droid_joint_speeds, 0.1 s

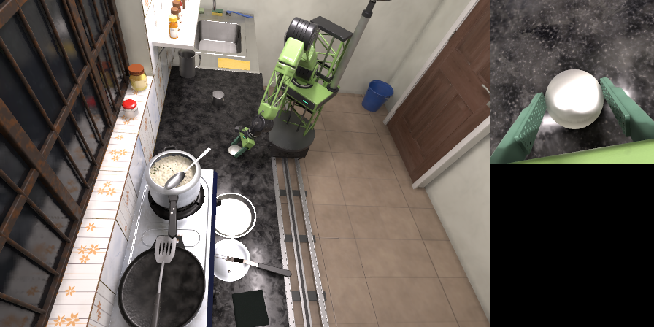R joints -16 43 105 -67 27 -67, 919 143 16, 43 -31 -85, -59 -80 0, 78. Torso joints 532. Base. Camera 1726 775 1248, -50 -34 -79, -68 72 13

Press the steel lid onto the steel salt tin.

[0.06, -0.14, 0.05, 0.17, 0.02, -0.25, 0.40, -0.001, 0.000, 0.000, 0.00]
